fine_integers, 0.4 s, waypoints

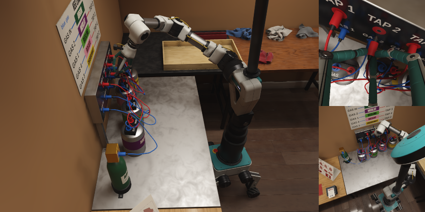R 740 -182 383, 52 -9 -85, -27 -96 -7, 11, tips 0 -16 199, 7 8 198, -6 7 197. Base. Camera 689 916 1181, -12 -70 -70, -98 19 -2
74017,-18186,38290,29755,-4438,8580,1073,0,-1555,19916,728,840,19768,-553,664,19719,0,0,0

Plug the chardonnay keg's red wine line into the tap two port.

75792,-18466,38299,29778,-4530,8627,0,0,-128,19481,-293,-169,19255,405,-254,19272,-9,2,0
